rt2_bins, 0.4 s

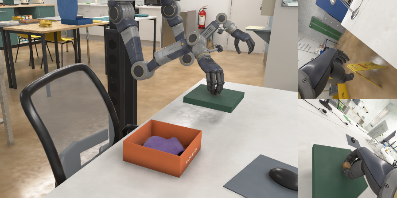R 618 -212 119, 18 -10 -98, 86 -47 21, 20, tips 16 29 124, 21 64 125, 4 64 125, -13 59 122, -27 61 109. L 478 415 172, 12 31 -94, -99 -4 -14, 46, tips 15 -17 124, 21 -77 126, 4 -77 125, -13 -78 122, -28 -80 109. Base. Camera 1144 -1313 504, -59 74 -34, 78 63 2

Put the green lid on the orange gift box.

0 137 75 151 128 128 129 242 128 128 128 128 128 128 128 128 128 128 128 128 128 128 128 128 128 128 128 128 128 134 128 128 128 128 128 128 128 128 128 128 128 128 128 128 128 128 128 128
